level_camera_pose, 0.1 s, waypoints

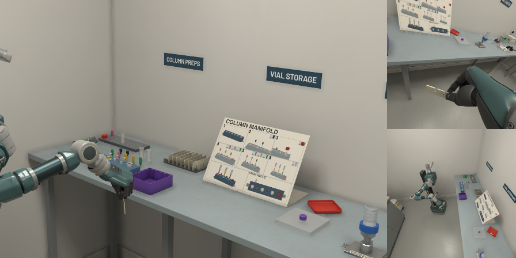R -218 649 1498, 0 96 28, 99 -4 14, 0, tips 15 43 125, 16 55 126, 6 44 67, -10 41 60, -21 40 54. Base. Camera 1633, 1 27 96, 100 -3 0
R445662624500596528599496514000t500500500i500500500m500500500r500500500l500500500 B500500500

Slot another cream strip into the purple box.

R446662625500596528599496514000t501507498i501492497 B520499555
